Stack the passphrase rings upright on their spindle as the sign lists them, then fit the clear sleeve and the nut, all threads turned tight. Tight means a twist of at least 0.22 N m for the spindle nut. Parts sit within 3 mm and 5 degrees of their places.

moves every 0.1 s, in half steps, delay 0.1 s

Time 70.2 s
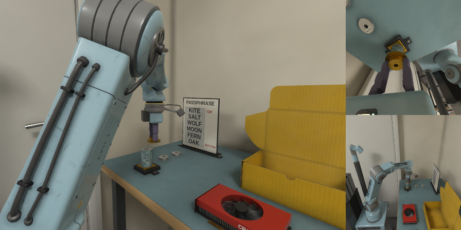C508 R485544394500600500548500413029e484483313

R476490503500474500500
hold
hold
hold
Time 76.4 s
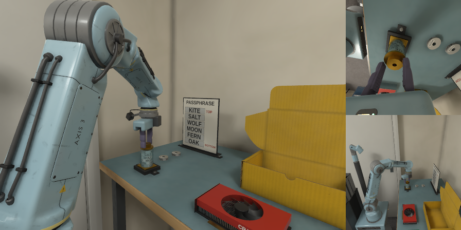C508 R482551402500600500522500598040e467480324

R483502497500394500500
R485502495500398498500
R486500491500398498500e508500488
R489500488500398500500
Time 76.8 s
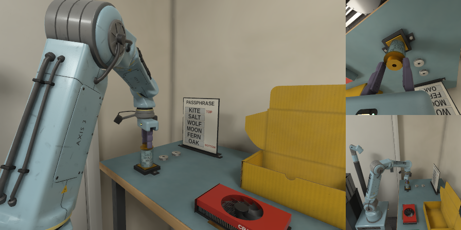C508 R478551402500600500437500578040e468480322

R493500487500400500500
R493500485500400498500
R497500484500400498500
R501500485500404500500
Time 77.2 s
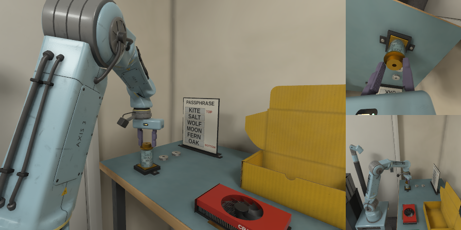C508 R476551399500600500402500521040e468480320

R503500485500402500500e507498484
R505500485502402500500e511498483
R508500488500402500500
R510500490500402498500
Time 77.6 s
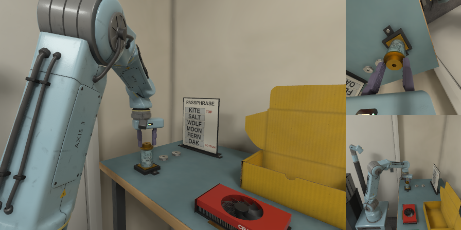C508 R477551395500600500419500442040e470479316

R511502496500418500500
R510500500500436500460
R509500502500462500500
hold
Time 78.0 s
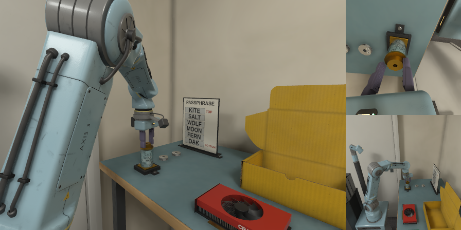C508 R479551395500600500463500407035e474480316

hold
hold
hold
R500500502500506500500
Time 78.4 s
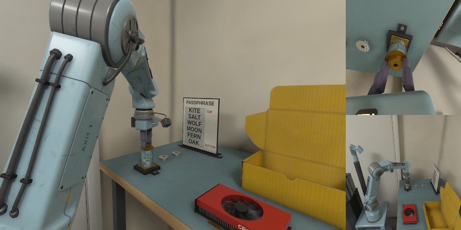C508 R479551395500600500466500406030e474480316

R496500503500540500500
R493500506502580500500
R491500508500598500500
R494500509500600500500
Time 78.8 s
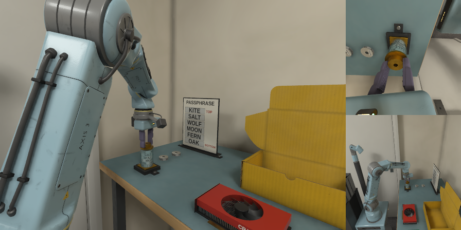C508 R478551395500600500439500421030e471479316

R496500511500600500500
R498498511500598500500
R498498511500598500500
R500498512500600502500
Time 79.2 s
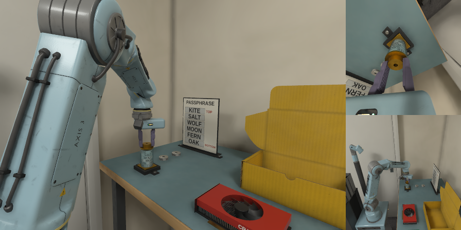C508 R477551398500600500401500484030e468479319

R502498512500602502500e502504512
R506498511500604500500
R508498511500604502500
R508498509500600502500
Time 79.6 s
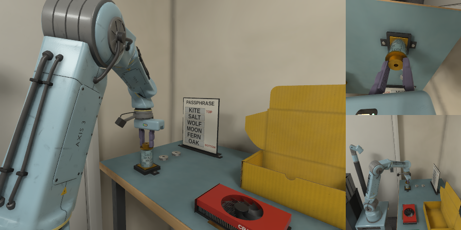C508 R478552401500600500424500565029e468480322

R509498506500602502500
R511498504500604502500
R513498501500604502500
R512498500501604504500
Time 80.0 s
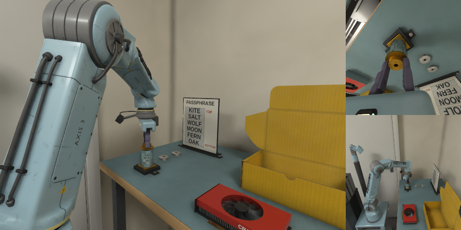C508 R480552402501600500493500600029e466480324

R512498498503606504500
R511498494502606502500
R511498492500604502500
R508498490500604502500
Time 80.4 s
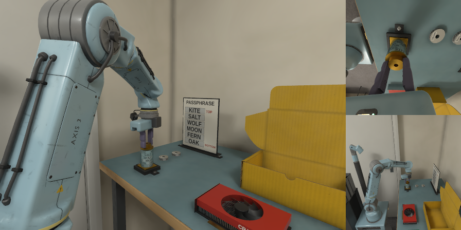C508 R483552401500600500567500575029e464480323

R506498489502604502500
R504498489502600502500
R501498487500602502500
R500498488500594502500
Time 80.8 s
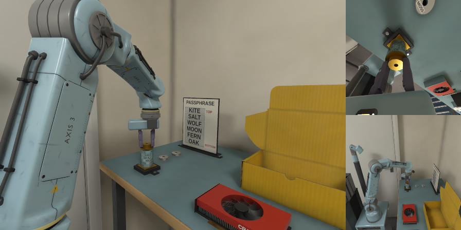C508 R484552398500600500600500506029e461479322

R498498490500580502511
R497498495500550502500
hold
hold
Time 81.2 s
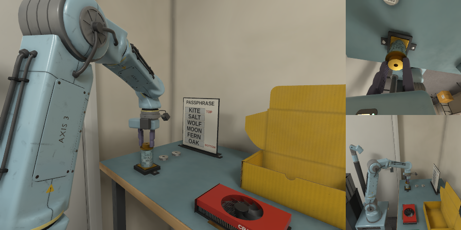C508 R484552397500600500591499460036e460478321

hold
hold
R503498505500458500500
R508500511500416500500e517504505
R507500513500402500500e522504508
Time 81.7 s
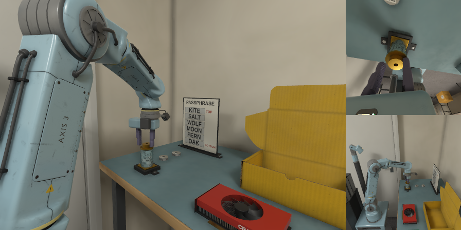C508 R484551397500600500598500479040e462479322

R501500514500400500500
R495500515502398498500
R493502516502394498500
R489500515500392498500
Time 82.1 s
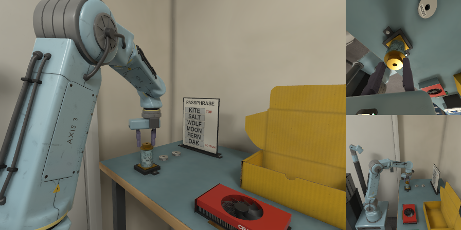C508 R484551400500600500585500553040e465480323

R488500511500394498500
R487500507500396498500
R482500504500392498500
R484500501500394500500e514502497
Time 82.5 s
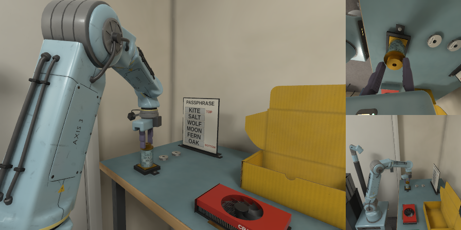C508 R481551403500600500519500598040e466480324

R483500497500394500500
R487502495500396498500
R484500491500398498500
R488500490500398498500
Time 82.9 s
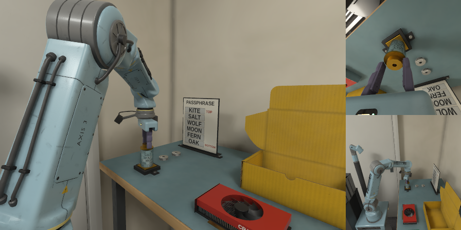C508 R478551402500600500443500582040e468480322

R491500487500400498500
R493500485500402500500e507498486
R497500484500402500500
R501502485500404498500
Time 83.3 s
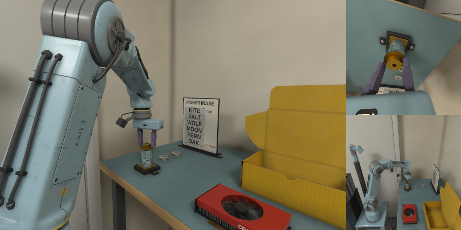C508 R476551399500600500402500519040e469479320

R501500485500402498500
R503500485500402500500
R507500486500402500500e511500485
R510500488500404500500e518502488
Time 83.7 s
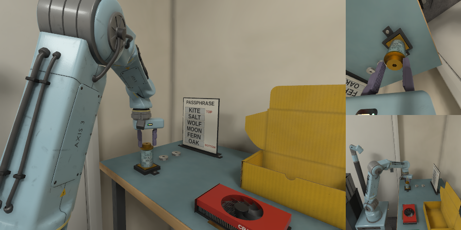C508 R476551396500600500410500456040e469479317

R511500494500416500500e521504492
R510500500500434500460e522506498
R509500502500462500500e516504499
hold
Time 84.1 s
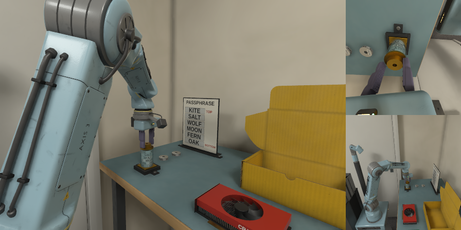C508 R479551395500600500454500411040e473480316

hold
hold
hold
R500500500500504500500
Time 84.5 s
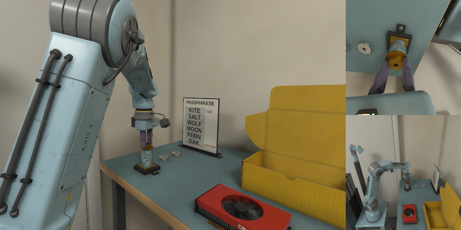C508 R479551395500600500459500409029e474480316

R496500503500538500500
R491500506500580500500
R491500508500598500500
R492500510500600500500
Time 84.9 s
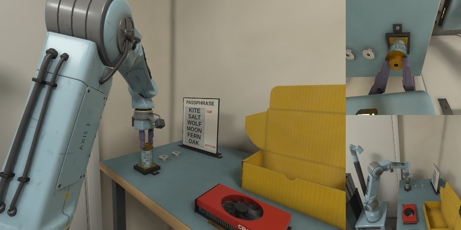C508 R478551395500600500434500425029e472480317

R494500511500598500500
R497500513500598500500
R499500513500600500500
R502500512500600502500
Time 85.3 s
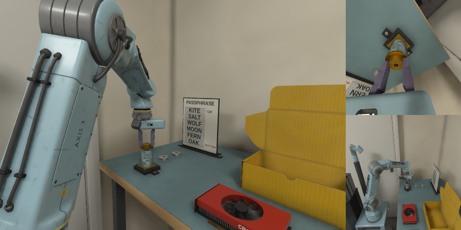C508 R477552398500600500400500501029e468479320

R504500511500598502500
R506500511500602502500
R508500511500602502500
R510500508500602502500e503502505
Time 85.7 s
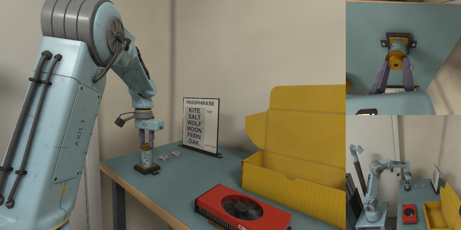C508 R478552401500600500429500570029e467480322

R511498506500600502500
R513498503502604502500
R513498501502604502500
R512498500500606502500
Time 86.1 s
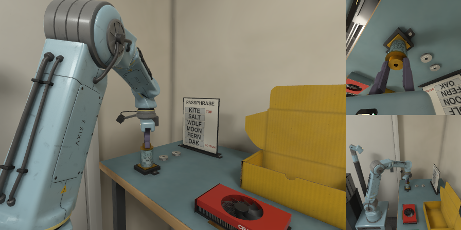C508 R480552402500600500489500599029e467480323

R511498496502604502500
R511498494502602502500
R511498492502604502500
R508498490500602502500
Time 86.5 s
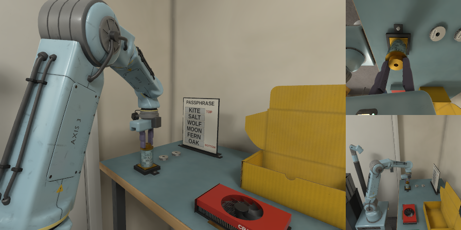C508 R483552401500600500570500571029e464479323

R506498489502602502500
R504498489500602502500
R501498487500600502500
R500498488500592500500
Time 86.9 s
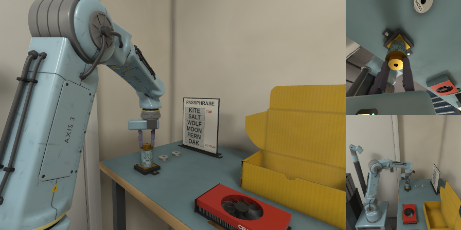C508 R484552398500600500599500511029e462479322

R498498490500574500511
R499498496500544502500
R500498498500516502500
hold
